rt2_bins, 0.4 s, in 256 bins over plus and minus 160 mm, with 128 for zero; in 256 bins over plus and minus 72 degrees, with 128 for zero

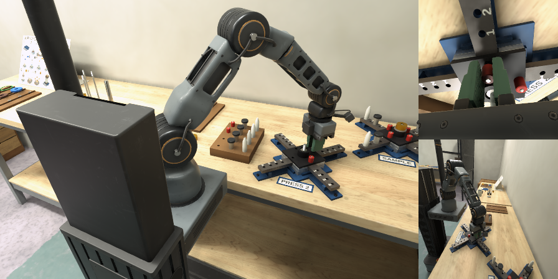R 404 -325 932, 1 -1 -100, -70 -71 0, 15. Base. Camera -430 -374 1465, 74 40 -54, 45 -89 -5

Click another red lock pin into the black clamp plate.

0 128 128 117 128 128 128 232 128 128 128
